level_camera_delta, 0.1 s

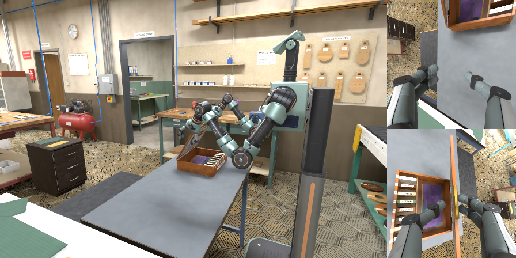R 94 331 1508, -65 72 -23, -75 -56 36, 22, tips 0 -20 146, 12 19 147, -12 19 147. L -44 359 1185, -40 84 38, 76 53 -37, 50, tips 0 34 146, 12 -33 147, -12 -33 147. Base. Camera 1458, 0 24 97, 100 0 0

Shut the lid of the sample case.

R516514493501498504499t500500500i500499500m500500500 L500500500500500500501t500499500i500501500m500500500 B500500500
